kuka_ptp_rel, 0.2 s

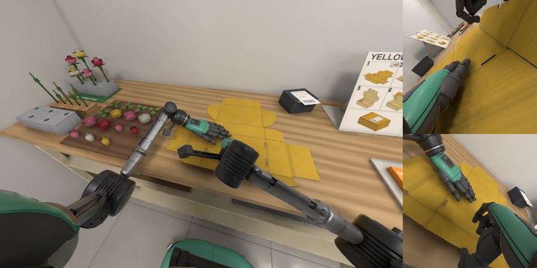R joints 47 19 -63 129 6 -111 67, 390 15 887, 6 0 -100, 100 -1 6, 38, tips 16 9 111, 16 79 109, 6 44 74, -10 40 66, -22 39 60. L joints 39 18 -14 75 75 -88 -75, 535 111 797, 3 -29 -96, -4 96 -29, 31, tips 56 -104 74, 25 -144 95, 2 -156 99, -19 -146 97, -40 -123 85. Torso joints 224. Base. Camera 143 21 1275, 67 19 -72, 24 -97 -4

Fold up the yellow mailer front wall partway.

R: PTP_REL {A1 2.04, A2 0.19, A3 1.05, A4 -2.45, A5 -0.23, A6 3.24, A7 -2.19}
R: GRIP(27.2)
R: SET_thumb({thumb_x -0.1, thumb_y 2.7, thumb_z -1.2})
L: PTP_REL {A1 0.18, A2 -0.07, A3 -0.03, A4 -0.36, A5 0.00, A6 0.00, A7 -0.13}
L: GRIP(15.6)
L: SET_middle({middle_x 1.4, middle_y 1.8, middle_z 1.1})
L: SET_ring({ring_x 0.3, ring_y -1.8, ring_z -1.8})
